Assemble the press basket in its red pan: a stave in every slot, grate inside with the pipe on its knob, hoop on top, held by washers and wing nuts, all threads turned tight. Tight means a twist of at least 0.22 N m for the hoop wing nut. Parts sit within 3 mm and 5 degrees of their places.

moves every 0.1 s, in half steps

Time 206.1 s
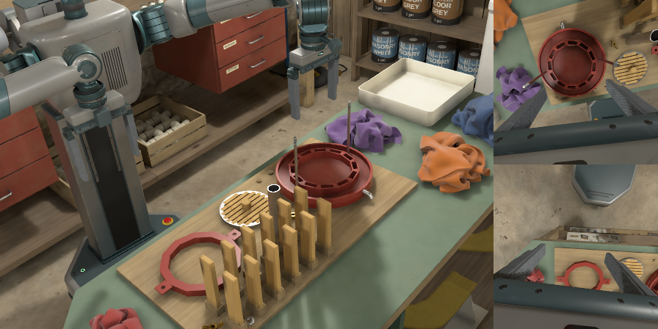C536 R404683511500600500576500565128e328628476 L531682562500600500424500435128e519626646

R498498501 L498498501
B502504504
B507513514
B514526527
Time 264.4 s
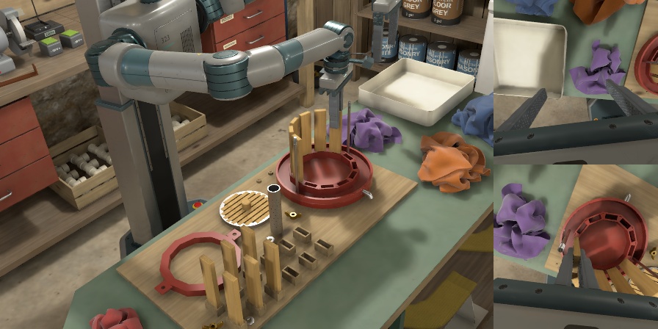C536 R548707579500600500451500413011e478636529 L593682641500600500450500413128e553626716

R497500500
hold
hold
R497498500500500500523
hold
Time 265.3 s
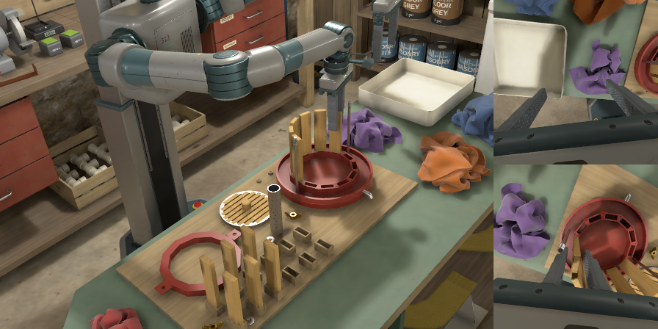C536 R548707579500600500451500413034e478636529 L593682641500600500450500413128e553626716

R496438495
R494408492500502500500
R488396477500504500500
R479398455500506500500
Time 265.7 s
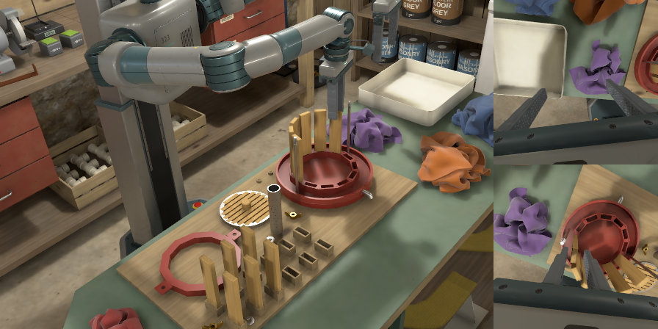C536 R547695578500600500450500413034e477630529 L593682641500600500450500413128e553626716

R466420428500506500500
R456446401500506500500
R448472379500506500500
R445490369500508500500
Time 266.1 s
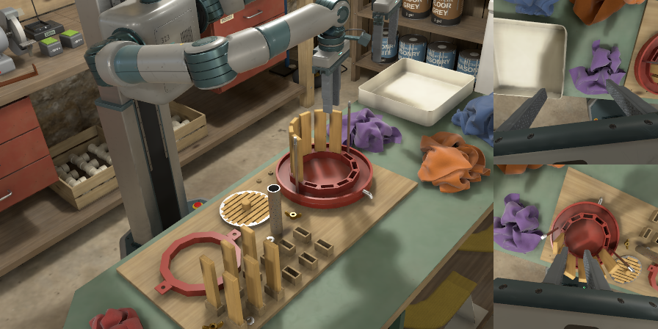C536 R542685564501600500447501415034e468624520 L593682641500600500450500413128e553626716

R443500366
R443504366498508501500
R443506366498508501500
R442506364
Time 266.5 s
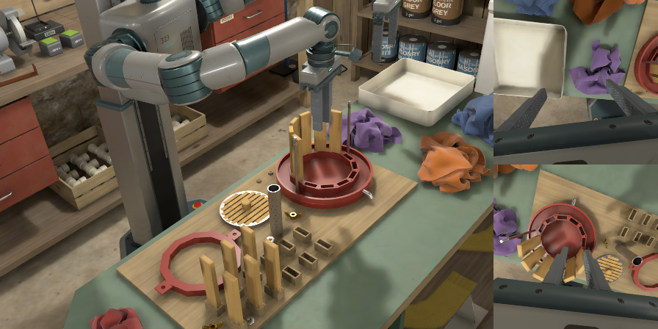C536 R533685543501600500444500417034e455626508 L593682641500600500450500413128e553626716

R442506364500506500500
R442506364500506500500e425510449
R442504364500508500500
R443504366500508500500
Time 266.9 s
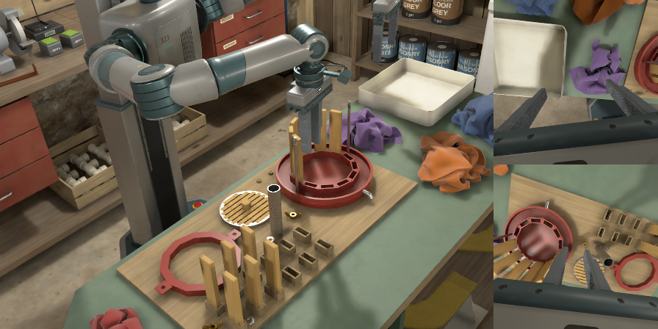C536 R524687521500600500441501419034e442628498 L593682641500600500450500413128e553626716

R443504366500508500500
R443506366498508501500
R443506366498508501500
R443506366498508501500
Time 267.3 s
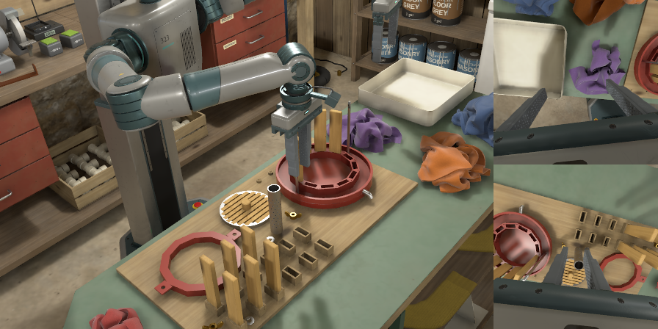C536 R516688499500600501437501422034e431630492 L593682641500600500450500413128e553626716

R443504366500508500500
R443504366500506500500
R443508366500506500500
R444514367497506500500
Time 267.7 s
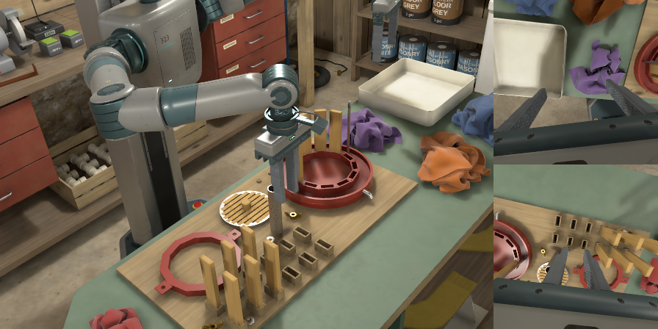C536 R507689478500600501434501425034e423633489 L593682641500600500450500413128e553626716

R448528376497508500500
R453550393497508500500e487520492
R464574417e492532493
R474594445498506501500
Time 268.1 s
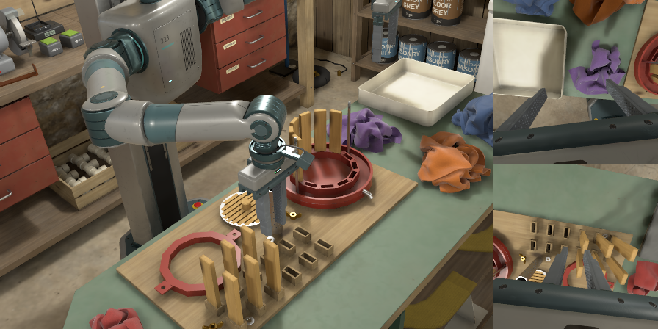C536 R499696459500600501431501427034e419636487 L593682641500600500450500413128e553626716

R485598469
R492588486
R496562495499502498500
R498532501
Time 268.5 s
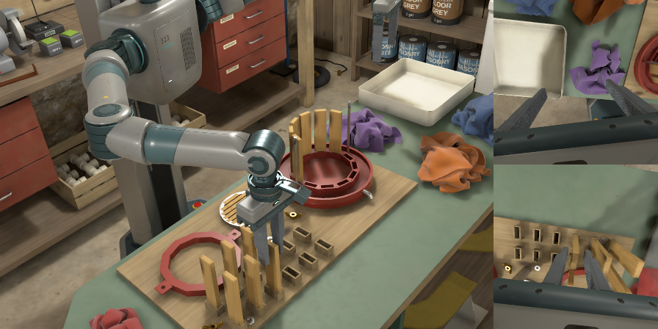C536 R497711455499600501430500428034e418643486 L593682641500600500450500413128e553626716

hold
hold
hold
hold
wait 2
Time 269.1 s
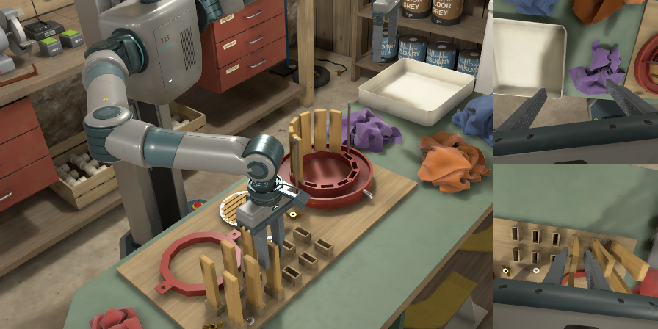C536 R498712455500600500430500429034e418644486 L593682641500600500450500413128e553626716

R501498504
hold
hold
hold
hold
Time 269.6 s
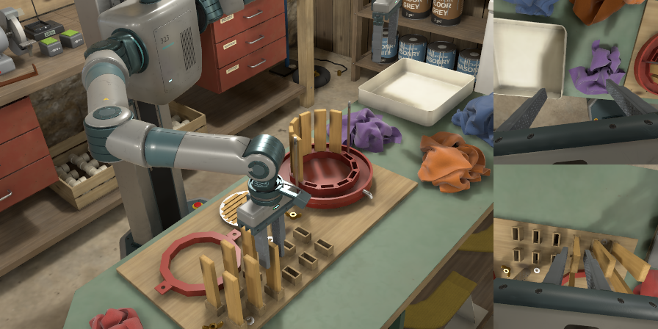C536 R498712455500600500430500429034e418644486 L593682641500600500450500413128e553626716

R497498502500500500466
hold
hold
hold
R500494503
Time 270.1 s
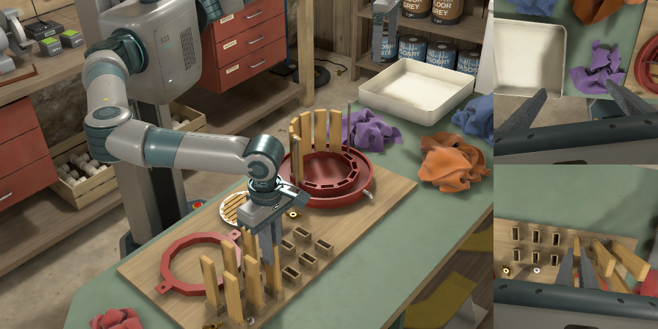C536 R498712455500600500430500429011e418644486 L593682641500600500450500413128e553626716

R500472503
R500444503
R499420506
R502410513
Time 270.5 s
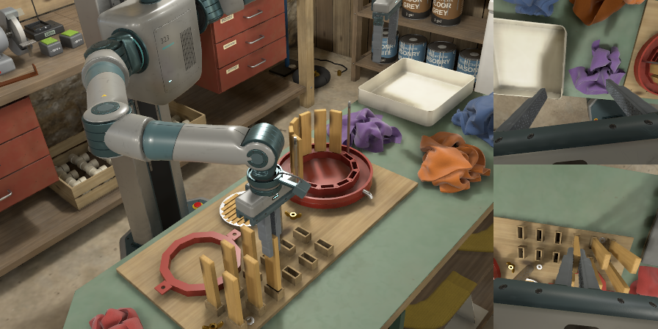C536 R498704456500600500430501429011e418641487 L593682641500600500450500413128e553626716

R515422536498504501500
R529438563
R545460594498506501500
R555472614500508500500
